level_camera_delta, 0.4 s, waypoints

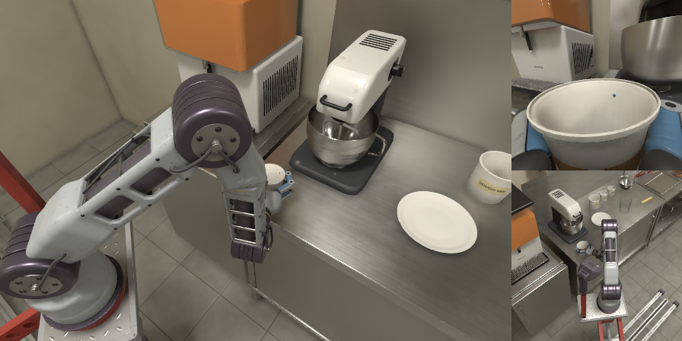R 28 660 610, 26 4 96, 97 0 -26, 40, tips 18 -30 136, 18 27 130, -18 22 128, -18 -22 129. Base. Camera 733, -3 73 68, 100 4 0

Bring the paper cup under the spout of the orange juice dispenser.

R499499500500500500499t500497500i500496498m500503501r500498500 B500500500
